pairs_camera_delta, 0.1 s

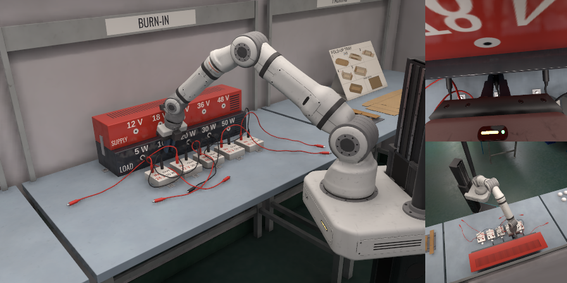R -175 28 1622, -20 75 63, 78 -27 57, 11. Base. Camera 708, -4 -92 -39

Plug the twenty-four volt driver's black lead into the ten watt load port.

position x=-1 y=+1 z=+1 grip=+12 | base forward=+0 left=+0 turn_left=+0.0
